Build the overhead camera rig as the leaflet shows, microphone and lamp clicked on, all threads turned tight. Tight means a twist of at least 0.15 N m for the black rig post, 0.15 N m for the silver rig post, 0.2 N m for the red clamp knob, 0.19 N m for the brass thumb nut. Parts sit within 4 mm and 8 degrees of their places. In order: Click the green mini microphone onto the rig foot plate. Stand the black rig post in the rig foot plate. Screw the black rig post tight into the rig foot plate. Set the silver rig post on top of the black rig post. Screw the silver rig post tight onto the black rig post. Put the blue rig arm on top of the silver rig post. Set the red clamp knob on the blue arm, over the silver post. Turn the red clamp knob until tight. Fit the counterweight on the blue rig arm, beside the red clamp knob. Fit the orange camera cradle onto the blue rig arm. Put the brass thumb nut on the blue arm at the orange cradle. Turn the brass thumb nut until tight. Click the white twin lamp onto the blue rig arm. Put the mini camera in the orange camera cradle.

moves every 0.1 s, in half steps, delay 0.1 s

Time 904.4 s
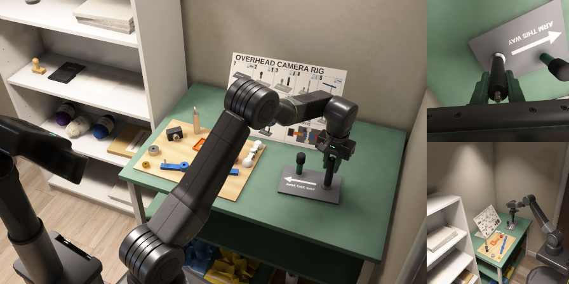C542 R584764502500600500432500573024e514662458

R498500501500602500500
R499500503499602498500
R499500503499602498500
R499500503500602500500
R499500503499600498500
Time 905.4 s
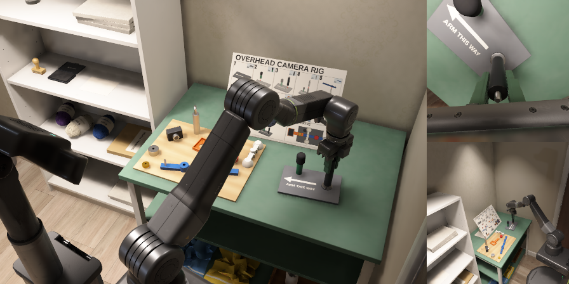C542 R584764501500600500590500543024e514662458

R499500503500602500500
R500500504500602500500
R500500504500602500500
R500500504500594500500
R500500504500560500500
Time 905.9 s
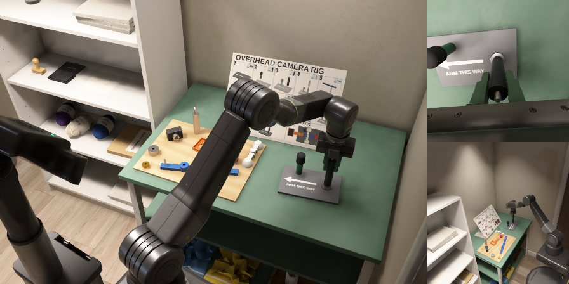C542 R583764501500600500592500461024e514662458

hold
hold
hold
R502502503500502500512
hold
hold
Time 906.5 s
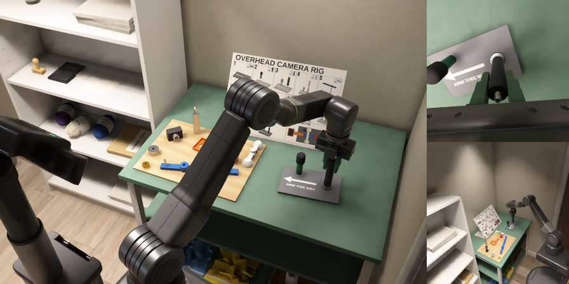C542 R583764501500600500584500445024e514662458

hold
hold
R497498499
R496494498500474500500
R496496498500430500500
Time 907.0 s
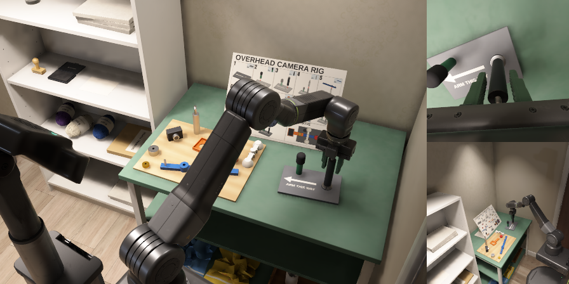C542 R584765502500600500585500447036e514662459

R499498498500400500500
R499498498500390500500
R497498499500390500500
R497498499500390500500
R497498499500388500500
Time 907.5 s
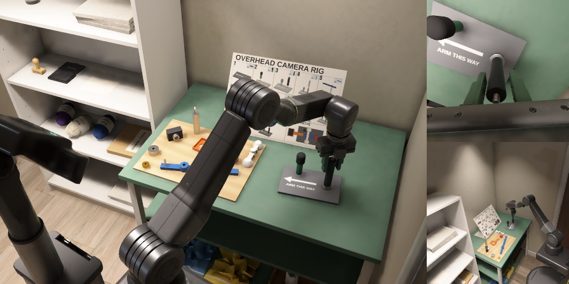C542 R584764502500600499593500536036e514662459

R499498498500388500500
R499498498500388500500
R499498498500390500500
R497498499500390500500
R497498499500388500500
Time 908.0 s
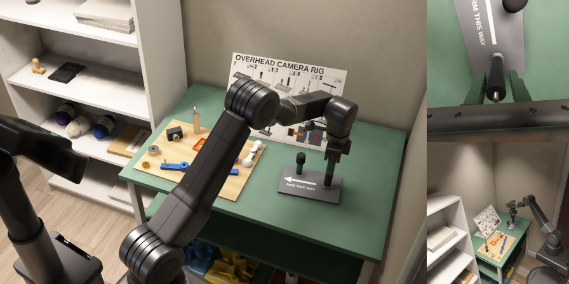C542 R584764502500600500516500599036e514662458

R497498499500388500500
R499498498500390500500
R499498498500390500500
R498498501500388500500
R498498501500388500500
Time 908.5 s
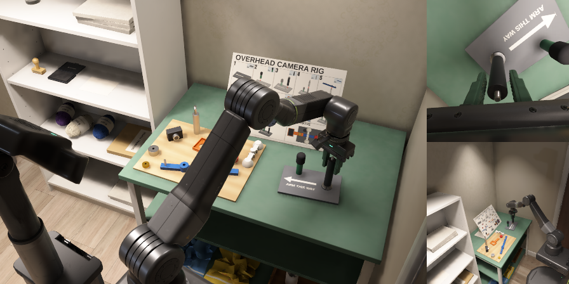C542 R584764502500600500423500564036e514662458

R497498499499388498500
R499498498499390498500
R497498499500390500500
R497498499500388500500
R497498499500388500500
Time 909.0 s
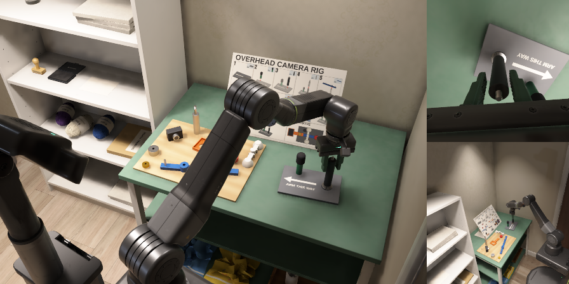C542 R584764502500600500403501476036e514662458

R497498499500388500500
R499498498500390500500
R499498498500390500500
R497498499500388500500
R497498499500388500500
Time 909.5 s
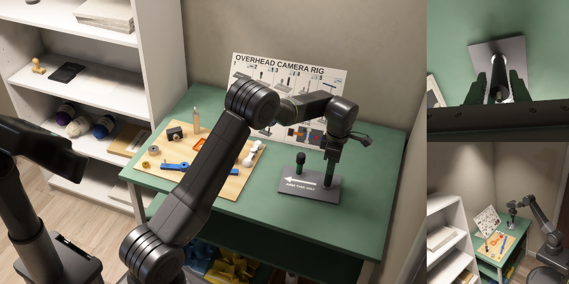C542 R584764502500600500471500404036e514662458

R497498499499390498500
R499498498499414498500
R499498498500458500500
R499498498
R497498499500498500500
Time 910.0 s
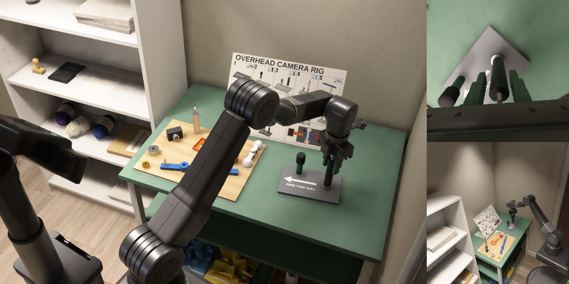C542 R584764502500600500549500413036e514662458

R497498499500500500464
hold
hold
hold
hold
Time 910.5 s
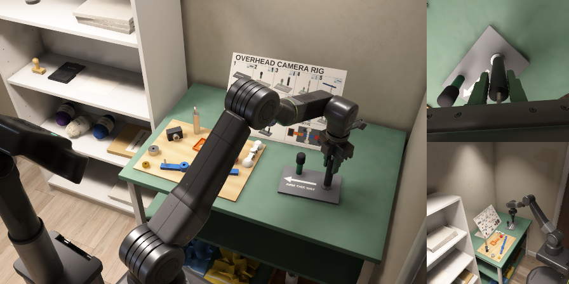C542 R584764502500600500549500413024e514662458

hold
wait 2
R498498501500546500500
R498500501500592500500
R498500501500610500500
R498502501500612500500
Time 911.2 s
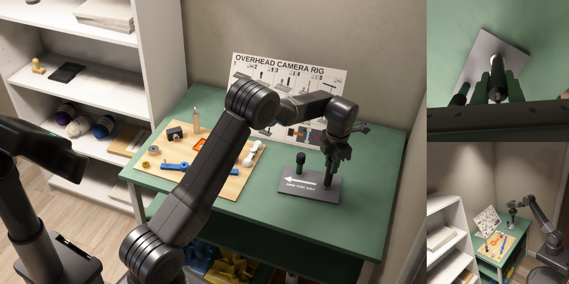C542 R584764502500600500509500400024e514662458

R497502502500612500500
R497502502500612500500
R498502504499612498500
R498502504499614498500
R498502504499614498500
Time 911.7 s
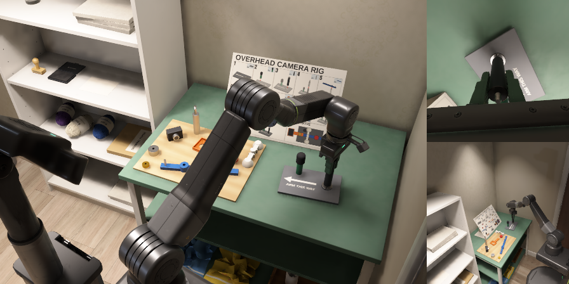C542 R584764501500600500419500441024e514662458

R498502504499612498500
R499502503500612500500
R500502504500612500500
R500502504500612500500
R500502504500614500500
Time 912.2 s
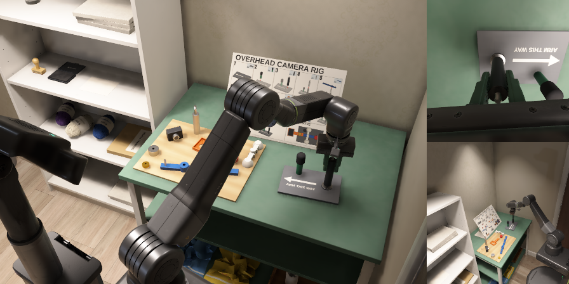C542 R583764501500600500408500540024e514662458

R500502504500614500500
R500502504500612500500
R502502503500612500500
R502502503500612500500
R502502503500612500500
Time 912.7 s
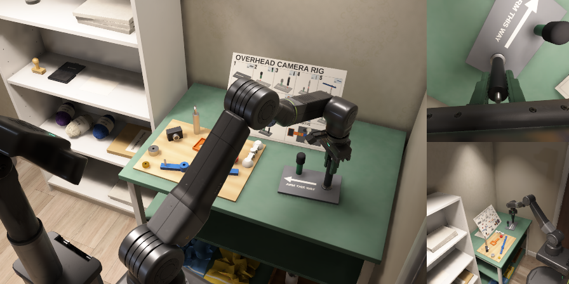C542 R583764502500600500488500599024e514662458

R501502502500612500500
R501502502500614500500
R501502502500614500500
R501502502500612500500
R500502500500612500500
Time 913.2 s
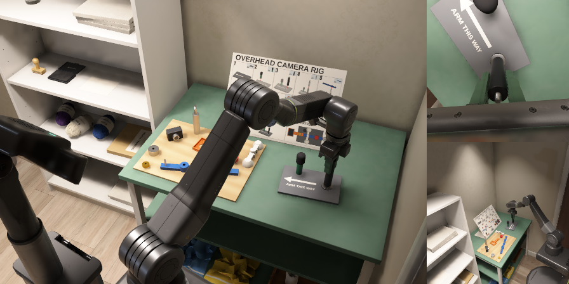C542 R583764502500600500573500568024e514662459

R500502500500612500500
R500502500500612500500
R500502500500614500500
R500502500500606500500
R500502500500566500500
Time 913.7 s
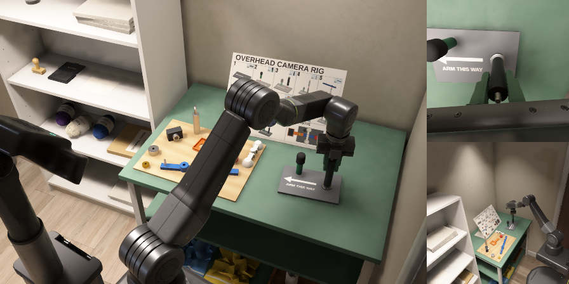C542 R584764502500600500596500472024e514662459

R499502498500526500500
hold
hold
R498502501500500500512
hold
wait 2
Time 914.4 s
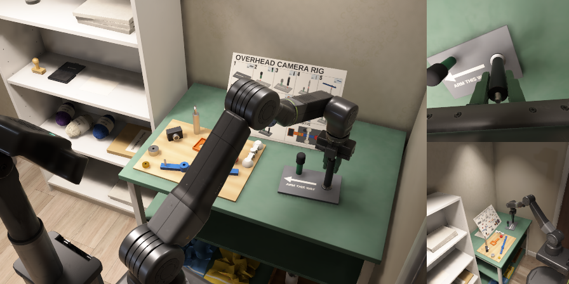C542 R584764502500600500584500445024e514662459

hold
hold
R498496497500492500500
R498496497500456500500
R499498498500418500500
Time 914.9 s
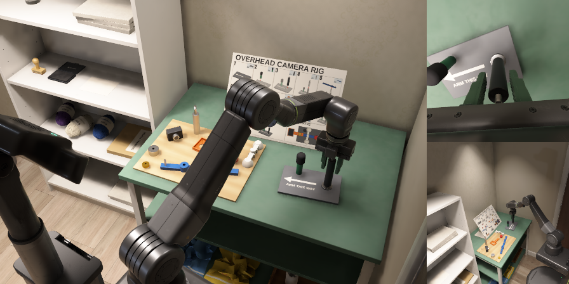C542 R584765502500600500590500457036e514662459

R497498499500400500500
R497498499500398500500
R497498499500396500500
R499498498500396500500
R499498498500396500500
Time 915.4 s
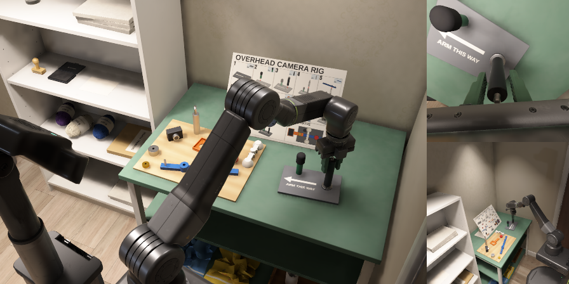C542 R584765502500600499588500548036e514662459

R499498498500396500500
R497498499500396500500
R498498501500396500500
R498498501500396500500
R499498498500396500500
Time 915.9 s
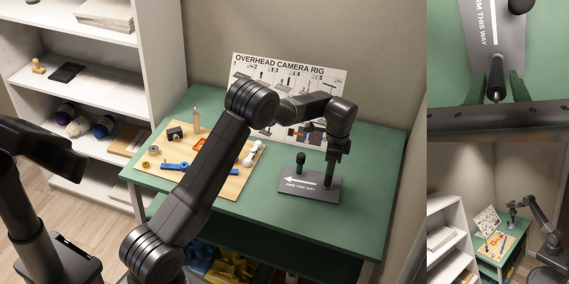C542 R584765502500600500509500600036e514662459

R499498498500396500500
R499498498500396500500
R497498499500396500500
R497498499500396500500
R497498499500396500500
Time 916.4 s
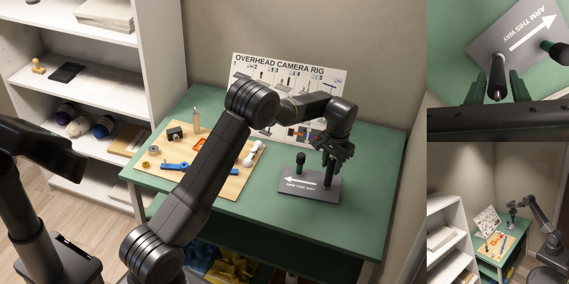C542 R584765502500600500423500564036e514662458

R497498499500396500500
R499498498500396500500
R499498498500398500500
R497498499500398500500
R497498499500396500500
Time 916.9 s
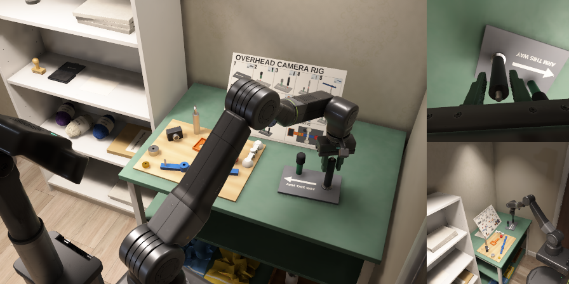C542 R584765502500600500401500483036e514662458

R497498499500396500500
R499498498500396500500
R499498498500396500500
R497498499500396500500
R498498501500396500500
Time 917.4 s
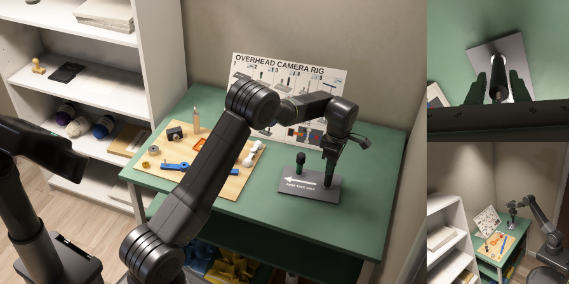C542 R584765502500600500468499405036e514662459

R498498501500396500500
R499498498502396499500
R499498498502402499500
R499498498500440500500
R497498499500478500500
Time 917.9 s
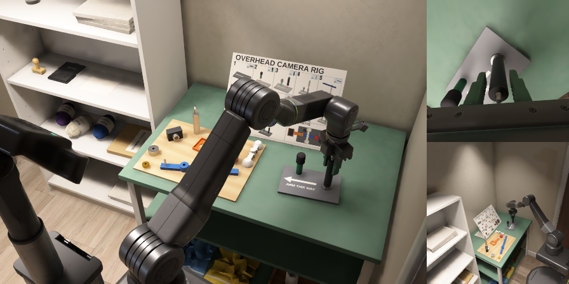C542 R584764502500600500549500413036e514662459

R497498499
R497498499500500500464
hold
hold
hold
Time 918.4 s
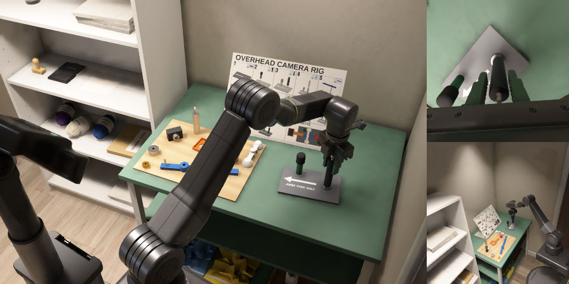C542 R584765502500600500550500414025e514662459

hold
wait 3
R497498499500546500500
R497500499500592500500
R498500501500612500500
R498502501500612500500
